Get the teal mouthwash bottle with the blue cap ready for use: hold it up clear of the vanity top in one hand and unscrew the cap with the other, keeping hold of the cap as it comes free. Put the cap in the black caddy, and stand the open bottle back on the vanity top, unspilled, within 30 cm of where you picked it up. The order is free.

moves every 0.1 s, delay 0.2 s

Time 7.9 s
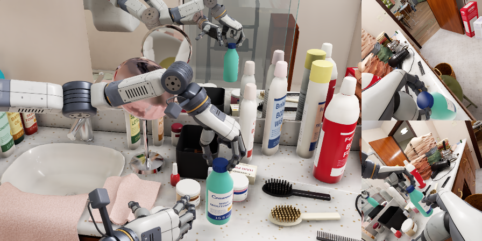C529 R493632394496534594600497505096t515490623i521603625m504605625r488605622l472603603e414626311 L525624421501600500405501531030t515476624i524431626m505432625r490458556l478458551e442597449

R500506506 L471492501500520500500
R500503504499499500500 L471493501500520501500
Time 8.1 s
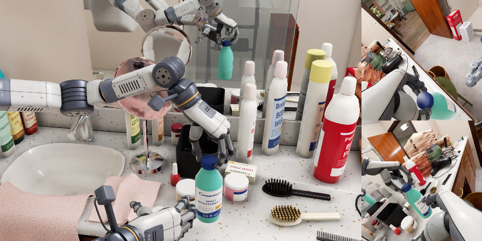C529 R494635397495536593600499506096t515490623i521603625m504605625r488605622l472603603e416625313 L519622420500600500410500545030t515476624i524431626m505432625r490457556l478458551e439598454

L472494500500519501500
L471495500500519501500
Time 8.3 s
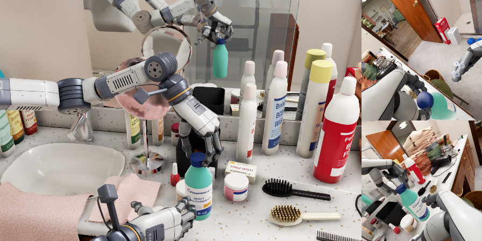C529 R494636398494537593600500506096t515490623i521603625m504605625r488605622l472603603e417625314 L512621421501600500418501558030t515476624i524431626m505432625r490457556l478458551e436599458

L471496501500519501500
L474497501500517501500
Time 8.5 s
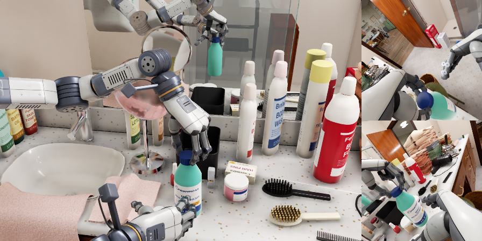C529 R494636399494538592600500507096t515490623i521603625m504605625r488605622l472603603e417625314 L506620421501600500428500569030t515476624i524431626m505432625r490457556l478458551e434599461

L479498500499514501500
L485498500499510500500
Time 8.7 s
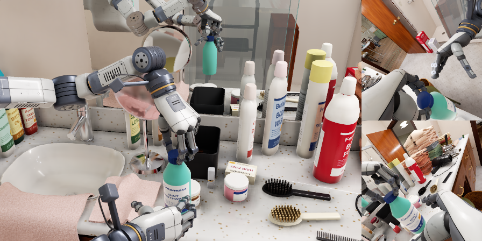C529 R494636399494538592600500507096t515490623i521603625m504605625r488605622l472603603e417625314 L498619421501600500441500581030t515476624i524431626m505432625r490457556l478458551e430599464

L490499501500506500500
L495499501500503501500
